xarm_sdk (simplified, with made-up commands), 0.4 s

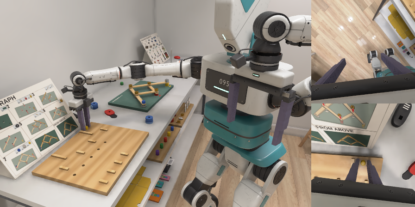R 569 -509 815, 0 0 -100, -85 -53 0, 28. L 349 268 1107, 0 0 -100, 0 -100 0, 128. Base. Camera 867 576 1442, -51 -75 -43, -82 57 -2
right.set_servo_cartesian([568.7, -509.3, 814.6, 179.9, 0.0, -58.2])
right.set_gripper_position(184)
left.set_servo_cartesian([349.2, 268.4, 1106.9, 179.9, -0.1, -0.1])
left.set_gripper_position(850)
base.move(0.0, 0.0, 0.0)

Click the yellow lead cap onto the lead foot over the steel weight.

right.set_servo_cartesian([568.7, -509.1, 814.9, 179.9, 0.0, -58.2])
right.set_gripper_position(0)
base.move(0.1, 0.0, 0.0)
